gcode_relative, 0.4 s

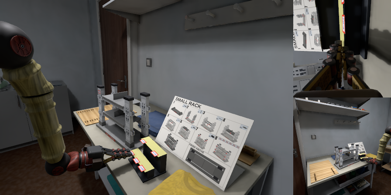R 636 262 61, 97 -10 -21, -21 2 -98, 0. Base. Camera 370 -264 514, 56 78 -29, 82 -58 1

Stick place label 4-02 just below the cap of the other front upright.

G91 G1 X-28.4 Y14.4 Z51.1 A0.1 B-2.7 C1.7 S0.3
